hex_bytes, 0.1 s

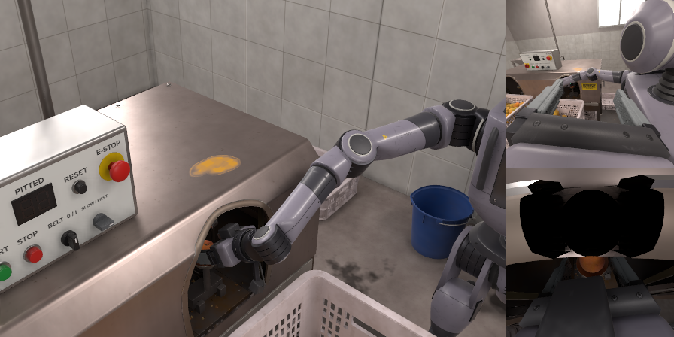R -90 814 927, -62 54 57, 68 1 73, 74. L 619 459 755, -84 7 54, 53 26 80, 94. Camera 1790, 0 55 84, 100 0 0

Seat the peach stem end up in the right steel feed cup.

8027FF70B800800800361800800800800800800000
